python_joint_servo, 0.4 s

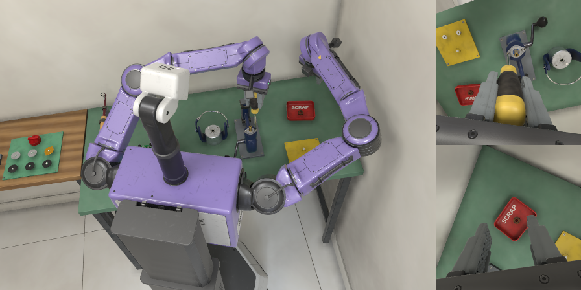R joints 129 56 59 91 70 91 42, 599 -341 227, 36 -6 -93, -58 -80 -17, 48. L joints 125 -12 87 65 85 118 -151, 394 -160 292, 0 0 -100, 16 99 0, 29. Torso joints 638. Base. Camera -450 -303 1281, 55 19 -82, 19 -98 -9
right.servo_j([2.253, 0.975, 1.031, 1.594, 1.223, 1.585, 0.735])
right.gripper.move(0.048)
left.servo_j([2.177, -0.205, 1.525, 1.128, 1.491, 2.052, -2.640])
left.gripper.move(0.029)
torso.move(0.638)
base.move(0.000, 0.000, 0.000)

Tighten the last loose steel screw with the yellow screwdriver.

right.servo_j([2.254, 0.975, 1.031, 1.595, 1.222, 1.586, 0.735])
left.servo_j([2.186, -0.208, 1.530, 1.117, 1.488, 2.068, -2.416])
left.gripper.move(0.000)
